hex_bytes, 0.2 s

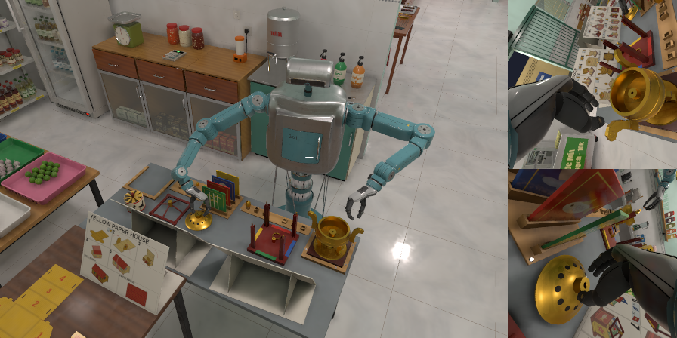R -282 1338 1260, -9 92 -38, 98 0 -22, 45, tips 15 17 124, 21 77 125, 4 77 125. L 423 1152 1059, -6 91 -41, 95 18 27, 23, tips 15 -28 125, 21 -65 125, 4 -66 126. Base. Camera 1404, 0 64 77, 100 1 0

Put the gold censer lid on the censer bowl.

8297FF85F8008008009B08017FF8008007E48008007E1800800800800800800800C2D800800800800800800800800800800800800
